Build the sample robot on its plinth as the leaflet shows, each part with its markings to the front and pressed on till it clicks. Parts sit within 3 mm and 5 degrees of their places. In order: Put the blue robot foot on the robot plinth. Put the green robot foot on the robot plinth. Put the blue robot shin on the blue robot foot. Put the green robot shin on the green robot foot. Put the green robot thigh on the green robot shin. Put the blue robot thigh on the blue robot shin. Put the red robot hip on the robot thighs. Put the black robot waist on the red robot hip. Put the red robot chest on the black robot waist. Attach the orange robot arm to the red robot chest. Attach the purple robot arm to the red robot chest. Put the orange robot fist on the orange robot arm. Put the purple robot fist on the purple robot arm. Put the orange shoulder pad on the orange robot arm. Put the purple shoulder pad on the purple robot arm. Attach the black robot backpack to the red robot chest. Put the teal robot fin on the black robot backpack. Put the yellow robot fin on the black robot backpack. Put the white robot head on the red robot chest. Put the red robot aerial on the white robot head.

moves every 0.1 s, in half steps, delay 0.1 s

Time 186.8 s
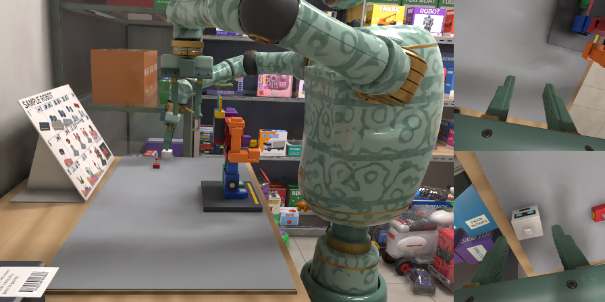C515 R450590603477597499498499400058e525515632 L479541478501600500600499509037e515487416

R501530499
R501530499
R501528501
R501520501
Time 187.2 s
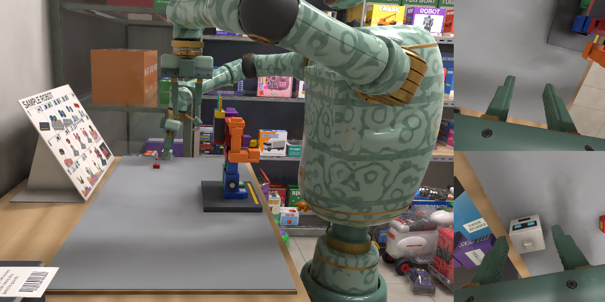C515 R450596602477597499498499400058e524518631 L479541478501600500600499509037e516487416

R503514500500500500460
R500506500500500500460
R500500500500500500460
hold
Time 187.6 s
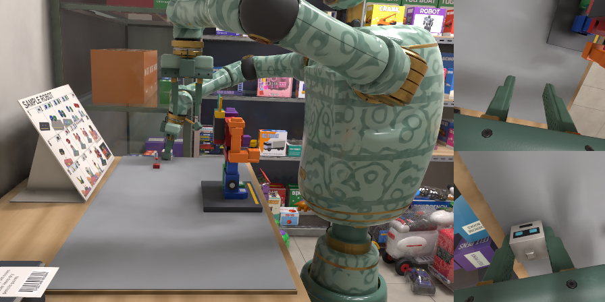C515 R450599603477597499498499400037e524519631 L479541478501600500600499509037e515487416

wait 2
R503490497
R506478491
R514458477
R524438462500498500500
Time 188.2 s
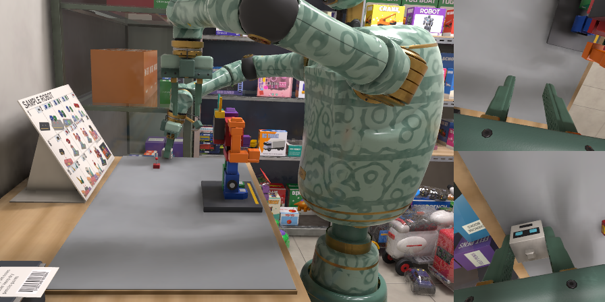C515 R451597602477597499498499400037e524518631 L479541478501600500600499509037e516487416

R536424443
R548416426
R553414418500498497500
R553412412500496497500
